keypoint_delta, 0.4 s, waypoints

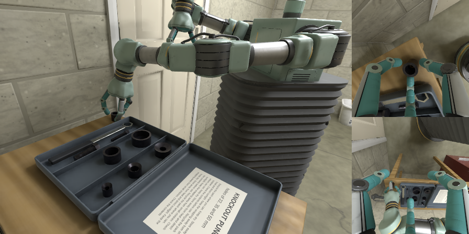R 12 120 772, -8 99 -15, 47 -10 -88, 89, tips 0 -58 146, 43 25 147, -43 25 147. L -213 330 659, -27 96 5, 56 11 82, 44, tips 0 30 147, 26 -14 146, -26 -15 146. Camera 1116, 2 45 89, 100 -5 0

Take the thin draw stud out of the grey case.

R506523490491494440493496515t500516500i487492500m513492500 L499454493514502527498502470t500517500i515491500m485491500
